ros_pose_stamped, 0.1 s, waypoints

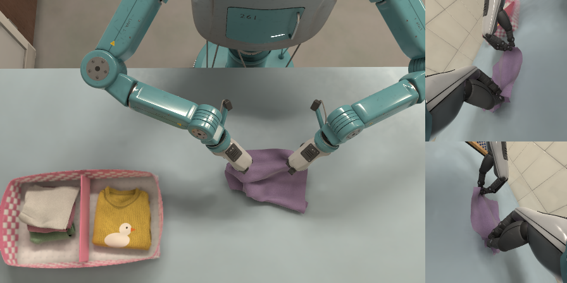R 515 -67 852, 1 0 -100, 67 74 1, 0, tips 15 35 126, 21 49 125, 6 48 126. L 514 97 849, 0 1 -100, -68 73 1, 0, tips 17 -41 124, 20 -54 126, 5 -47 122. Base. Camera 741 -132 2042, -23 0 -97, -1 100 0
right_pose: {position: {x: 0.5149, y: -0.0666, z: 0.8515}, orientation: {x: 0.360, y: 0.933, z: 0.002, w: 0.002}}
right_gripper: {position: 0.0000}
right_thumb: {thumb_x: 0.0154, thumb_y: 0.0353, thumb_z: 0.1256}
right_index: {index_x: 0.0209, index_y: 0.0488, index_z: 0.1252}
right_middle: {middle_x: 0.0055, middle_y: 0.0481, middle_z: 0.1257}
left_pose: {position: {x: 0.5136, y: 0.0974, z: 0.8495}, orientation: {x: -0.364, y: 0.931, z: 0.003, w: 0.001}}
left_gripper: {position: 0.0000}
left_thumb: {thumb_x: 0.0171, thumb_y: -0.0412, thumb_z: 0.1236}
left_index: {index_x: 0.0204, index_y: -0.0544, index_z: 0.1257}
left_middle: {middle_x: 0.0048, middle_y: -0.0469, middle_z: 0.1219}
base: {forward: 0.0000, left: 0.0000, turn_left: 0.000}

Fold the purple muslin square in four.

right_pose: {position: {x: 0.5215, y: -0.0694, z: 0.8842}, orientation: {x: 0.356, y: 0.935, z: 0.001, w: 0.001}}
right_gripper: {position: 0.0008}
right_thumb: {thumb_x: 0.0196, thumb_y: 0.0713, thumb_z: 0.1086}
right_index: {index_x: 0.0181, index_y: 0.0272, index_z: 0.1142}
right_middle: {middle_x: 0.0049, middle_y: 0.0364, middle_z: 0.1194}
left_pose: {position: {x: 0.5192, y: 0.0955, z: 0.8835}, orientation: {x: -0.373, y: 0.928, z: -0.002, w: -0.010}}
left_thumb: {thumb_x: 0.0193, thumb_y: -0.0675, thumb_z: 0.1100}
left_index: {index_x: 0.0196, index_y: -0.0326, index_z: 0.1152}
left_middle: {middle_x: 0.0049, middle_y: -0.0433, middle_z: 0.1201}
base: {forward: 0.0001, left: 0.0003, turn_left: 0.000}
